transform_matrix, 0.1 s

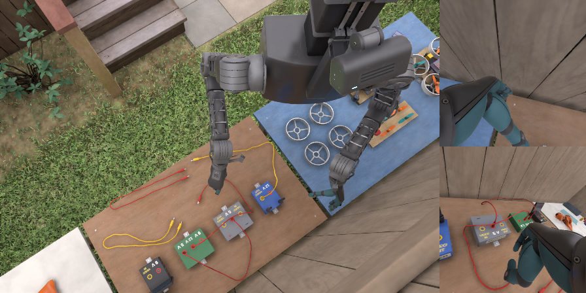R 302 -305 133, -3 10 -99, 93 -36 -7, 10, tips 17 29 106, 17 65 108, 7 44 74, -10 40 66. L 396 107 174, 25 -58 -78, -44 -78 44, 96, tips 15 12 123, 21 -106 124, 4 -106 125, -13 -107 122. Base. Camera 545 -295 1530, -28 -1 -96, 2 100 -2
right matrix: 0.368 0.929 -0.033 0.302 0.926 -0.364 0.096 -0.305 0.077 -0.066 -0.995 0.133; gripper: 0.010; thumb: 0.017 0.029 0.106; index: 0.017 0.065 0.108; middle: 0.007 0.044 0.074; ring: -0.010 0.040 0.066
left matrix: 0.864 -0.438 0.249 0.396 -0.232 -0.785 -0.575 0.107 0.447 0.439 -0.779 0.174; gripper: 0.096; thumb: 0.015 0.012 0.123; index: 0.021 -0.106 0.124; middle: 0.004 -0.106 0.125; ring: -0.013 -0.107 0.122
base: 0.000 0.000 0.000

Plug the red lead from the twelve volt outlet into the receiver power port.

right matrix: 0.588 0.809 -0.003 0.307 0.802 -0.583 0.135 -0.320 0.108 -0.082 -0.991 0.129; thumb: 0.017 0.028 0.106; middle: 0.007 0.044 0.073; ring: -0.010 0.040 0.065
left matrix: 0.864 -0.438 0.248 0.396 -0.232 -0.784 -0.575 0.106 0.446 0.439 -0.780 0.174
